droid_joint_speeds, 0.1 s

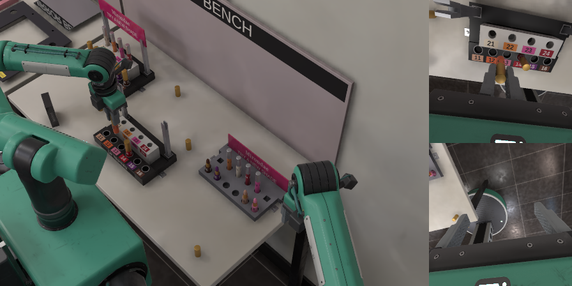R joints 109 62 -86 120 -72 103 -120, 459 -293 283, 0 0 -100, 0 -100 0, 110. L joints 114 86 -111 136 93 -90 54, 374 379 141, 0 -1 -100, 8 -100 1, 16. Torso joints 563. Camera -82 -697 1434, 38 50 -78, 78 -63 -3

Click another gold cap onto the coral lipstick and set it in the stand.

[0.00, 0.00, 0.00, 0.00, 0.00, 0.00, 0.00, 0.00, -0.26, 0.12, -0.14, 0.01, -0.32, 0.25, -0.09, 1.00, 0.000]
